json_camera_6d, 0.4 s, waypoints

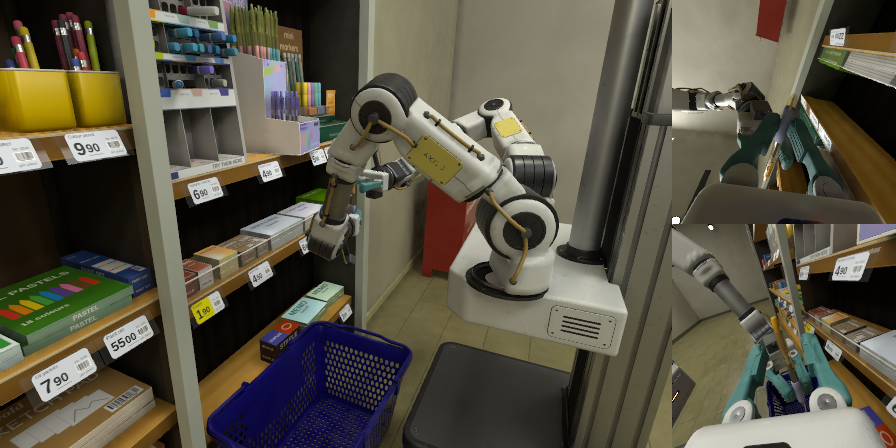R 49 -94 1004, -65 24 -72, -76 -21 62, 37. L 41 -24 1015, 32 -31 90, -95 -11 30, 9. Camera 942, 0 -95 -32
{"right": {"position": [0.049, -0.094, 1.004], "rotation": [0.004, -0.948, -0.319, -0.756, -0.212, 0.620], "gripper": 0.037}, "left": {"position": [0.041, -0.024, 1.015], "rotation": [-0.003, 0.946, 0.325, -0.947, -0.108, 0.304], "gripper": 0.009}}

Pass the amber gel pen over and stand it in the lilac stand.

{"right": {"position": [0.049, -0.094, 1.004], "rotation": [0.004, -0.947, -0.320, -0.756, -0.213, 0.620], "gripper": 0.000}, "left": {"position": [0.041, -0.024, 1.015], "rotation": [-0.003, 0.946, 0.325, -0.947, -0.108, 0.304], "gripper": 0.000}}
